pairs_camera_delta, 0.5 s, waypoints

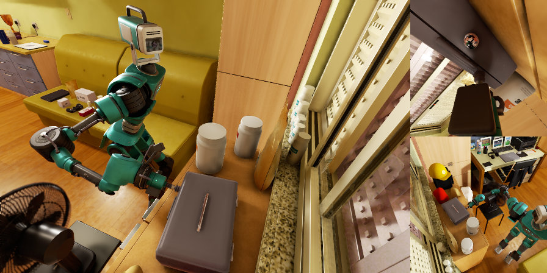R -67 154 537, 93 37 3, -16 31 94, 40. Camera 523, 6 -78 -62

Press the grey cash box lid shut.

position x=-7 y=-9 z=-10 rotation rx=+1.3 ry=-4.1 rz=+5.4
